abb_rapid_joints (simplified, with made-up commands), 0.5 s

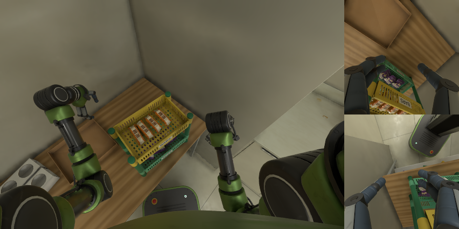R joints -4 -17 137 -35 -97 -129, 361 -264 268, 0 0 -100, -52 85 0, 69, tips 0 -44 146, 12 43 146, -12 43 147. L joints 17 11 118 25 -88 153, 556 312 338, 12 -3 -99, 94 -31 12, 69, tips 0 44 145, 12 -43 147, -12 -43 147. Torso joints 781. Base. Camera 99 -9 971, 50 -7 -86, -14 -99 0
T_ROB_R: MoveAbsJ [-3.9,-16.7,136.8,-35.1,-97.2,-129.5], v10, fine, tool0;
T_ROB_R: g_MoveTo 69.2;
T_ROB_R: Set_thumb [0.0,-43.7,145.6];
T_ROB_R: Set_index [11.5,42.7,146.4];
T_ROB_R: Set_middle [-11.5,42.5,146.9];
T_ROB_L: MoveAbsJ [17.5,11.4,118.2,24.9,-88.5,153.1], v10, fine, tool0;
T_ROB_L: g_MoveTo 69.1;
T_ROB_L: Set_thumb [0.0,43.6,145.4];
T_ROB_L: Set_index [11.5,-42.6,146.8];
T_ROB_L: Set_middle [-11.5,-42.6,146.8];
Set_torso [781.4];
Set_base [0.0,0.0,0.0];

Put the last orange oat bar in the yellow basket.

Stop;
